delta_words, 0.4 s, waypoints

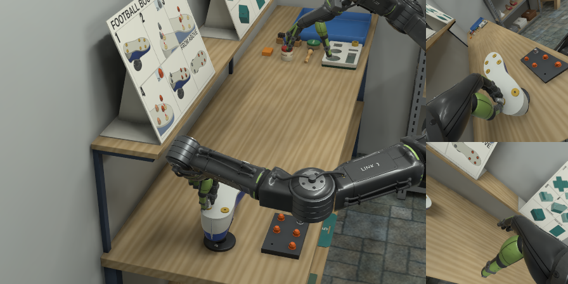R 272 713 1780, 0 100 0, -92 0 39, 96, tips 15 -12 123, 21 106 124, 4 106 125, -13 107 122, -28 104 102. L -17 932 1340, 0 100 1, -33 0 -94, 8, tips 13 -34 124, 23 -58 125, 7 -56 125, -10 -42 56, -22 -42 51. Base. Camera 1074, 0 49 87, 100 0 0

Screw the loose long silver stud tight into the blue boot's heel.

R right 0 tipaway 0 L right 2 down 1 tipnear 1 ccw 19 open 6t500504500i500495500m499496500r500500500l501502502 B500500500
